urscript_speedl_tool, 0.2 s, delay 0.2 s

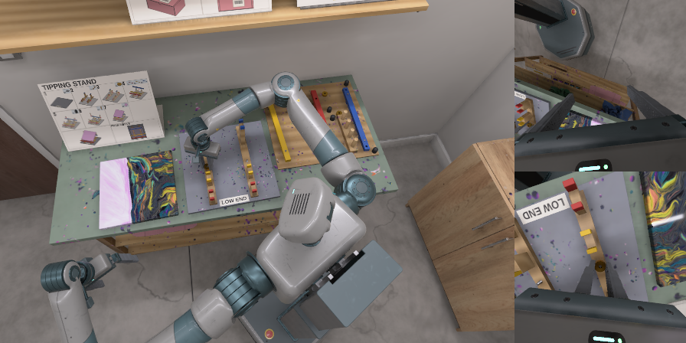R -192 1176 639, 0 100 0, -97 0 25, 25. L -449 1106 199, 16 96 22, -80 25 -54, 128. Base. Camera 1228, 1 89 46, 100 -1 0

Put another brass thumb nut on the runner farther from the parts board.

speedl(in_tool([0.000, 0.000, 0.000, 0.00, 0.00, 0.00]), a=5) # right
rq_move(255) # right
speedl(in_tool([-0.079, -0.044, 0.029, 0.14, -0.02, 0.20]), a=5) # left
rq_move(0) # left
set_base([0.000, 0.000, 0.00])
